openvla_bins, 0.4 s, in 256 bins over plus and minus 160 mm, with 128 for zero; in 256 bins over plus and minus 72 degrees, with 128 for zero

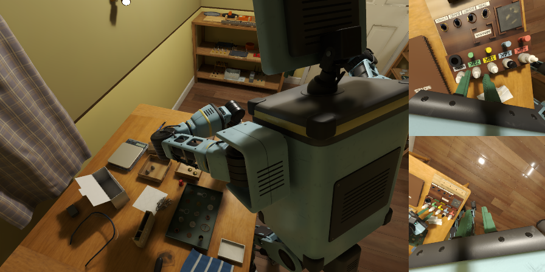R 400 -294 982, 1 69 73, 89 -33 31, 23. L 142 22 1027, 9 60 79, 69 54 -49, 28. Base. Camera 843, 0 -69 -72

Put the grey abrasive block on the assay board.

128 128 128 128 128 128 53 114 103 94 129 123 122 66 128 128 128
